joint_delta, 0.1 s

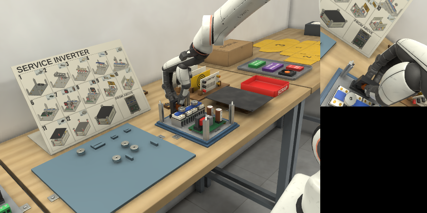R joints 24 9 114 25 25 -48, 627 -187 73, 4 0 -100, 99 -14 4, 9, tips 22 50 176, 34 80 178, 9 81 177, -14 61 79, -31 59 72. Torso joints 445. Base. Camera 9 607 512, 60 -68 -42, -77 -63 -7

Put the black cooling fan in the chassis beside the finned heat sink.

R500504505512492491491t504524491i497488496m499489495r500500500l501500500 B500500500
